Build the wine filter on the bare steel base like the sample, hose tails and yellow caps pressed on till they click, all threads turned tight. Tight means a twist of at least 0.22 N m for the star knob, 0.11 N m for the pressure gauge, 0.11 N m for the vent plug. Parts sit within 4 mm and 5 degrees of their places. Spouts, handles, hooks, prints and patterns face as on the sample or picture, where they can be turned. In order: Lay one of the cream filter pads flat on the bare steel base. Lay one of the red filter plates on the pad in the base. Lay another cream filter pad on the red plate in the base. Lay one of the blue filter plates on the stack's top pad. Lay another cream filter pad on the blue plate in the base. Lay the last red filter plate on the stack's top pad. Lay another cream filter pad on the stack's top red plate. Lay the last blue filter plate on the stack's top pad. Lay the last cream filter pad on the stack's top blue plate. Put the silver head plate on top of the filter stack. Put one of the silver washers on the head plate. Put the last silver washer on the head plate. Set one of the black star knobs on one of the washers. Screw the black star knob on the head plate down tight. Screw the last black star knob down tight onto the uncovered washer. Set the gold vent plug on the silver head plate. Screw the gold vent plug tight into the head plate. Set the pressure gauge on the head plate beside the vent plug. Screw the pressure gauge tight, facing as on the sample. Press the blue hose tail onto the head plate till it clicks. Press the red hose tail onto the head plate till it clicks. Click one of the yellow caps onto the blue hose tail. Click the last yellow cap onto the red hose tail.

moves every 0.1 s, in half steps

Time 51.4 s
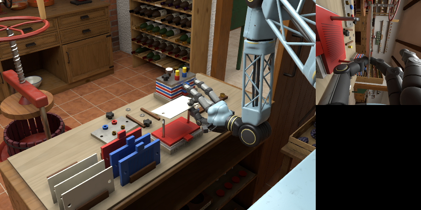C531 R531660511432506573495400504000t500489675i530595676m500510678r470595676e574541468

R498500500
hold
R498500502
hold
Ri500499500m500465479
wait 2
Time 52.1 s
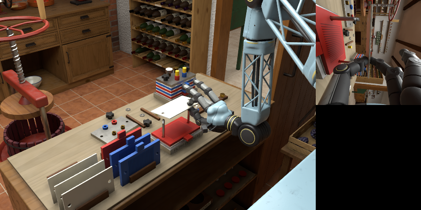C531 R531660511432506573495400504000t500489675i530594676m500510678r470595676e573541468

R500512500498498500500
R502522500
R504526500
R502522500498498500500
R500518500
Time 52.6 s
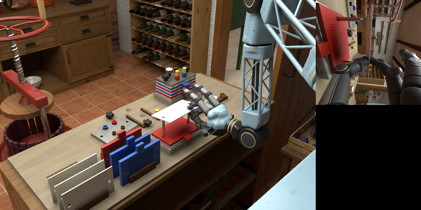C531 R531665511431507572495400505000t500489675i530594676m500510678r470595676e573545470

R500516498
R500516498
R500512500
R500506500
hold
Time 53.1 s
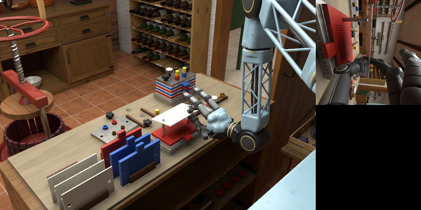C531 R531668511431507572495400506000t500489675i530594676m500510678r470595676e573549471

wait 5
R502498500
hold
hold
hold
R500516498
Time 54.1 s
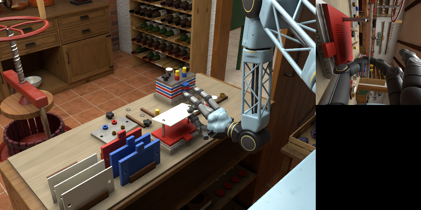C531 R531668511431507572495400506000t500489675i530594676m500510678r470595676e573548471

R500532498
R500542500
R500542500498500498500
R500538500492500494500
R498528500487502487500
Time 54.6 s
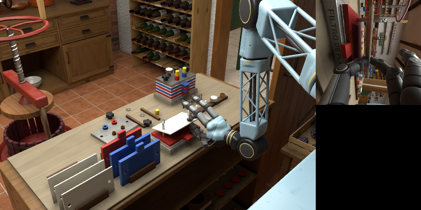C531 R531679511431512572492401509000t500489675i530594676m500510678r470595676e573557473

R498518500487502487500
R498512500491500491500
R500506500494500494500
R502502500
hold
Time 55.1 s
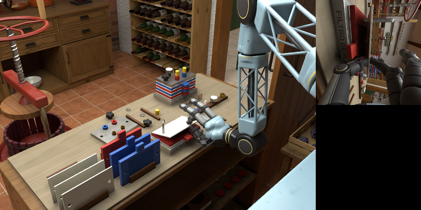C531 R531682511433521571486402515000t500489675i530594676m500510678r470595676e570553471

R500500500
Rt500515493m500472485
R500498498t500505498m500490496
R500496498498500498500t500499500m500500501
Rm500501500
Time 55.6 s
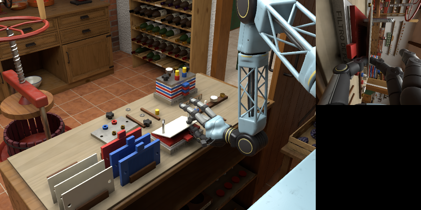C531 R531681511433522571485402516000t500487676i530594676m500511679r470595676e570552471

R500494498498500498500t500500499
R502494498494502494500t500500499m500500499
R502494496493502490500t500498499i500502499m500502499r500502499
R504496494489500487500t500494500i500511494m500505499r500511494
R506500494485500487500t500493500i500517491m500506499r500517491
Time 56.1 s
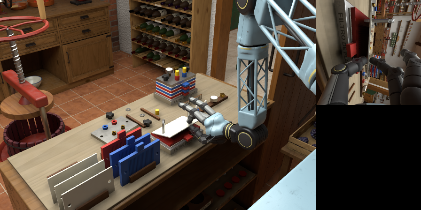C531 R532680510435532570478405523008t500484675i530600673m500515677r470600673e568545469

R508502493487500489500t500495501i500522487m500504500r500517490
R509504491493500492500t500498501i500517489m500501501r500515490
R511506489494500494500i500512491r500513490
R511504489496500496500i500508494
R513492487496500498500r500507495
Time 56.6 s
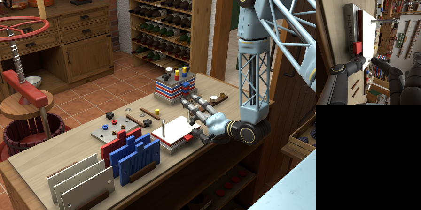C531 R534682508438540567472408529013t500480676i530622659m500517678r470620660e567540466

R513480485496500498500i500503498r500504497
R511470487496500496500
R509470491
R504482496i500501499r500502498
hold
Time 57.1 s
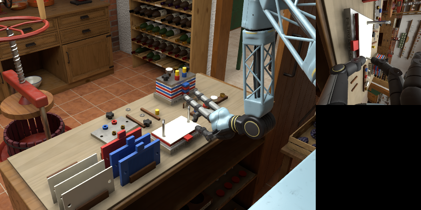C531 R537676505439543566471410531013t500480676i530623658m500517678r470622659e568532463

R502500500
hold
hold
hold
R494488498494500496500t500497500m500503500
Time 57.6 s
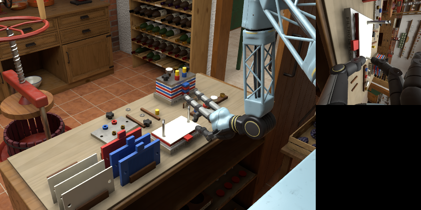C531 R537676505439543566470410532013t500480676i530623658m500517678r470622659e568532463

R486476495491500491500
R469468486485500485500
R451466477479500481500
R436466468477500477500
R428468461476500474500
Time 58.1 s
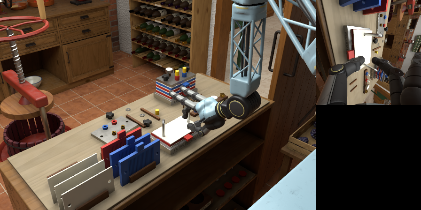C531 R525668499447563557457422546019t500478676i530623658m500520678r470623659e559512449

R422472459474500474500
R420474461474500474500
R418476461474500474500
R418476459474500474500
R418476459475500476500
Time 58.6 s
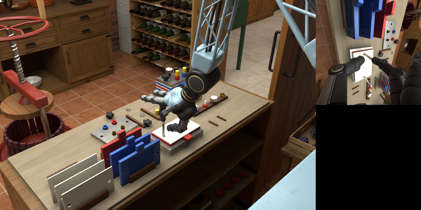C531 R503662487464585539442447562019t500477676i530623658m500520678r470623659e548495429

R420476459475500476500
R420478459474500474500
R420478461474500474500
R422482463473500476500
R426488463475500476500
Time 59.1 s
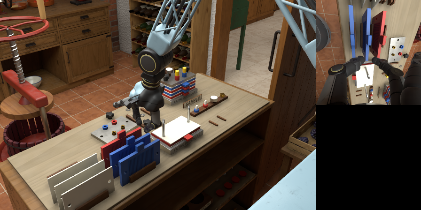C531 R482656476484597516434478572019t500477676i530623658m500520678r470623659e543493423

R436496468475500476500
R447504475477500481500
R469512486483500485500
R486516493489500489500
R494510496
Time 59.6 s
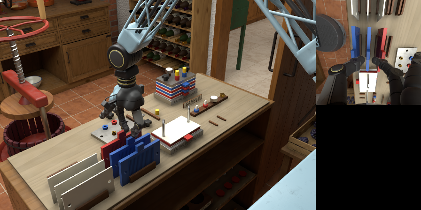C531 R472658471499600500432499574019t500477676i530623658m500520678r470623659e535502428

hold
hold
hold
hold
R500516500
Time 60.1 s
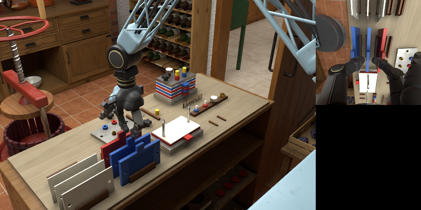C531 R472659471499600500432499574019t500477676i530623658m500520678r470623659e535503428

R502530500
R500538502
R500536502
R500528500
R500520498
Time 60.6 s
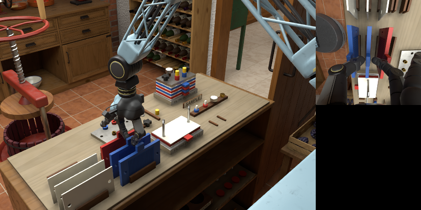C531 R472668471499600500432499574019t500477676i530623658m500520678r470623659e532508431

R500510498
R500502500
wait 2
Rt500502500m500498500r500502498
Rt500506500m500495500
Rm500495500
R500500500500502500500t500506500m500494500
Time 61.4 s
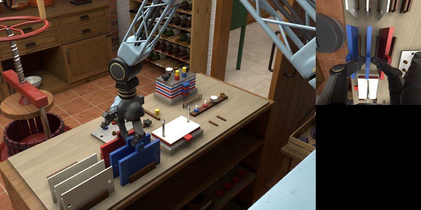C531 R472668471499600500432499574013t500480676i530623658m500517678r470622660e531509431

Rt500506500m500494500
Rt500507497i500501499m500489495
Rt500521489i500498502m500467482r500499500
R500498500t500534479i500494505m500450464r500496503
R500484500t500537476i500491507m500447459r500493506
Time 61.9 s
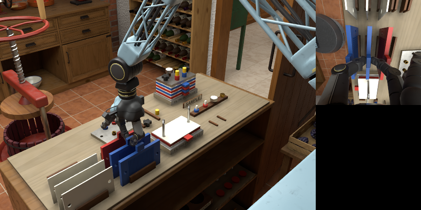C531 R472669471499600500433499574005t500485675i530621661m500513678r470617663e531509431

R500466500500498500500t500537477i500491507m500446459r500494504
R500452498i500494505r500496503
R502442498i500497502r500496503
R502420500500500500500t500536478r500494504
R502400502502500502500i500498501r500497502
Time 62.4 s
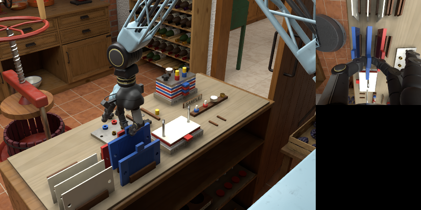C531 R472655471499600501432498574004t500486675i530609670m500513678r470609669e536500426

R510392505506500504500i500497502
R520396507507500508500i500497502r500499500e561436458
R537410516515502515500i500496502e573434454
R558430530523506521500i500499501r500497501
R568454532525508524500i500499500r500495503
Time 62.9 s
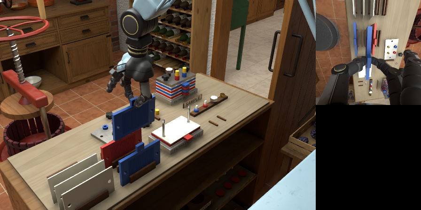C531 R480629475487598514435481574004t500486675i530605672m500513678r470605671e553482413

R570474534527510524500i500499501r500494503
R572488539529512522500i500501499r500494503
R572490537529512522500
R572490535529510522500m500446458r500496502
R574492537531510522500
